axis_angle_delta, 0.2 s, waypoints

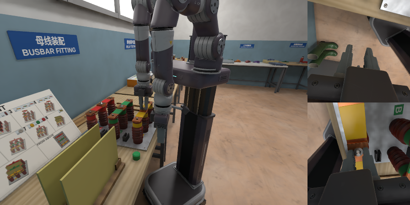R 275 -21 1015, 0 0 -100, 73 -68 0, 19. L 324 228 983, 0 0 -100, -70 -72 0, 27. Base. Camera 618 631 1351, -49 -78 -39, -85 53 1

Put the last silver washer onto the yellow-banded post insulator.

right position: 0.0 0.0 -0.1; rotation: -0.26 -0.83 0.50 0.1; gripper: 1.4
left position: 0.0 0.0 0.0
base: 0.0 0.0 0.0
